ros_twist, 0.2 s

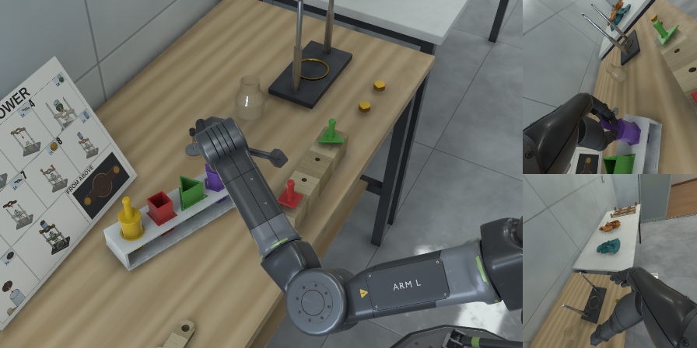R 380 -303 1202, 77 16 -62, 3 -98 -22, 96, tips 15 -12 123, 21 106 124, 4 106 125, -13 107 122, -28 104 102. L 635 94 874, 31 -3 -95, -41 90 -16, 4, tips 14 -36 124, 24 -55 125, 6 -55 125, -10 -43 56, -22 -42 51. Base. Camera 100 854 1800, 34 -60 -72, -87 -50 1

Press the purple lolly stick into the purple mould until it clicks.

right_twist: {linear: {x: 0.000, y: 0.000, z: 0.000}, angular: {x: 0.00, y: 0.00, z: 0.00}}
right_gripper: {position: 0.096}
right_thumb: {thumb_x: 0.000, thumb_y: 0.000, thumb_z: 0.000}
right_index: {index_x: 0.000, index_y: 0.000, index_z: 0.000}
right_middle: {middle_x: 0.000, middle_y: 0.000, middle_z: 0.000}
right_ring: {ring_x: 0.000, ring_y: 0.000, ring_z: 0.000}
right_little: {little_x: 0.000, little_y: 0.000, little_z: 0.000}
left_twist: {linear: {x: 0.001, y: 0.001, z: 0.035}, angular: {x: 0.00, y: 0.00, z: 0.00}}
left_gripper: {position: 0.000}
left_thumb: {thumb_x: 0.000, thumb_y: 0.000, thumb_z: 0.000}
left_index: {index_x: 0.000, index_y: 0.000, index_z: 0.000}
left_middle: {middle_x: 0.000, middle_y: 0.000, middle_z: 0.000}
left_ring: {ring_x: 0.000, ring_y: 0.000, ring_z: 0.000}
left_little: {little_x: 0.000, little_y: 0.000, little_z: 0.000}
cmd_vel: {linear: {x: 0.000, y: 0.000}, angular: {z: 0.00}}
